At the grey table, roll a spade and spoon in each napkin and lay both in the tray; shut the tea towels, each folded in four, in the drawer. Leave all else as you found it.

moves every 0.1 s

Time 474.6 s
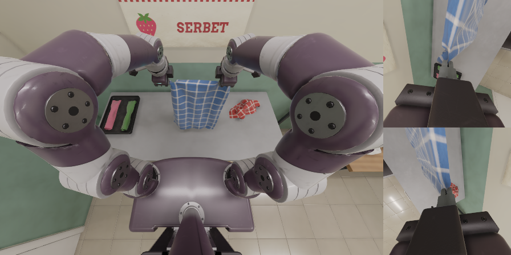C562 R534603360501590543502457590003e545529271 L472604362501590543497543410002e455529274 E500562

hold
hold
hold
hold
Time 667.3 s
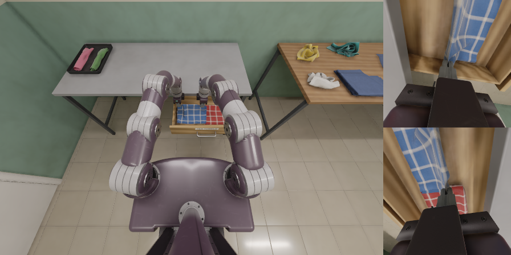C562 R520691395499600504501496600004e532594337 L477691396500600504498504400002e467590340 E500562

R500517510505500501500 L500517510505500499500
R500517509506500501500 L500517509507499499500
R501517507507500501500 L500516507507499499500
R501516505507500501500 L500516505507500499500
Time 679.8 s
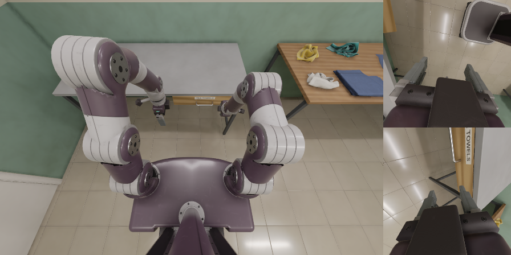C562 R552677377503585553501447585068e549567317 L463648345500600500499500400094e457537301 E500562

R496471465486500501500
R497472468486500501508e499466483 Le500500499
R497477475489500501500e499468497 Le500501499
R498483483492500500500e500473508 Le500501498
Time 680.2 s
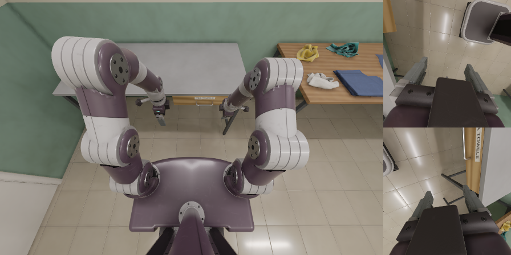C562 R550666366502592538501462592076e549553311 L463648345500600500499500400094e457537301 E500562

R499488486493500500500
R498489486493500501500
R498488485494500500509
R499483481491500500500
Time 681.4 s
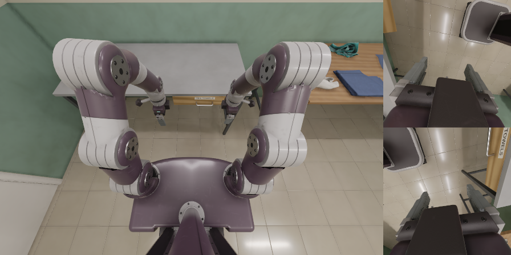C562 R549653351500600509501491600094e548541304 L463648345500600500499500400094e457538300 E500562

hold
hold
hold
hold
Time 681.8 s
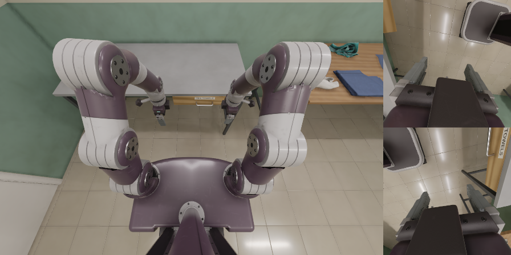C562 R549653351500600509502491600094e548541304 L463648345500600500499500400094e457538300 E500562

done
